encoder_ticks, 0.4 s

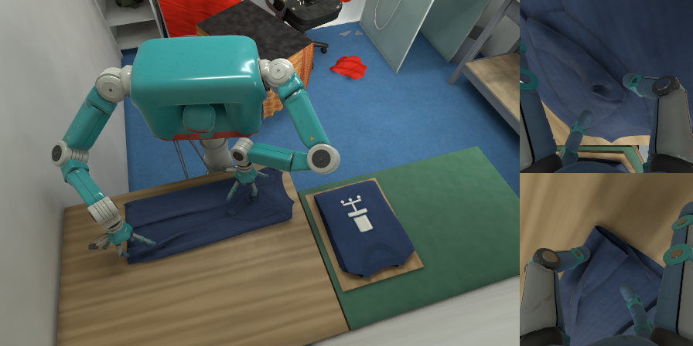R joints 28 48 -34 104 -133 82 43, 472 -304 59, 28 6 -96, -96 4 -28, 52, tips 0 -33 123, 90 0 114, 0 33 123, -95 0 110. L joints 67 38 -100 136 -136 87 -28, 263 146 64, 24 5 -97, -81 -54 -23, 52, tips 0 33 123, 96 0 109, 0 -33 123, -95 0 110. Torso joints 493. Base. Camera 812 156 1132, -50 3 -86, 6 100 0
2364,2590,1658,3226,532,2979,2537,52,0,-33,123,90,0,114,0,33,123,-95,0,110,2815,2478,914,3593,496,3041,1724,52,0,33,123,96,0,109,0,-33,123,-95,0,110,493,0,0,2048

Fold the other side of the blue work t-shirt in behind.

2388,2552,1672,3197,532,3050,2663,52,0,-33,123,94,0,110,0,33,123,-97,0,108,2781,2492,977,3571,545,3048,1837,52,0,33,123,96,0,108,0,-33,123,-96,0,109,493,0,0,2048
